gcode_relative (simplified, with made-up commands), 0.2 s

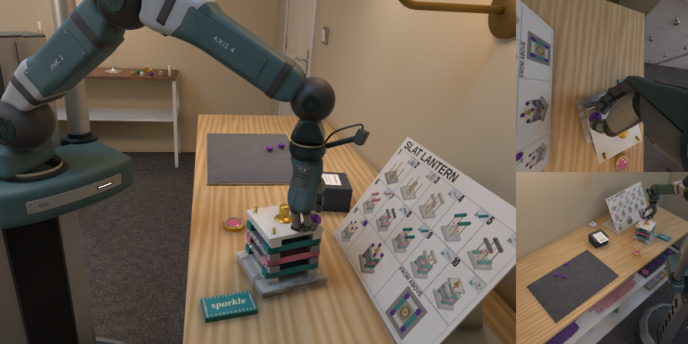R 575 303 160, -7 60 -80, 9 -79 -60, 21, tips 14 29 124, 21 65 125, 4 66 125. Base. Camera 918 -321 545, -57 72 -39, 77 63 5

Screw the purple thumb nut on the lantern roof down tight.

G91 G1 X4.0 Y2.0 Z0.4 A0.0 B0.1 C24.2 S21.3
